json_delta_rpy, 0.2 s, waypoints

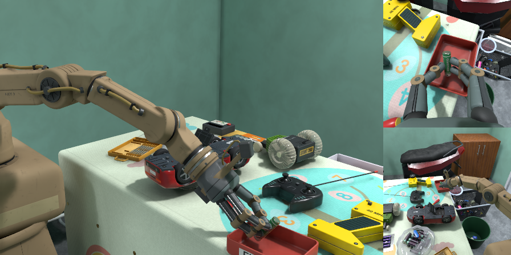R 292 -568 44, 27 -74 -61, -91 -40 8, 7, tips 0 -10 122, 10 11 123, -10 11 123. Camera -206 -948 409, 64 70 -31, 74 -67 0

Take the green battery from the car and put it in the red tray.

{"arm": {"position": {"x": 0.0, "y": 0.5, "z": -8.0}, "grip": 0.00, "thumb": {"thumb_x": 0.0, "thumb_y": 15.8, "thumb_z": -7.6}, "index": {"index_x": 0.0, "index_y": -13.9, "index_z": -6.0}, "middle": {"middle_x": 0.0, "middle_y": -12.8, "middle_z": -5.3}}}
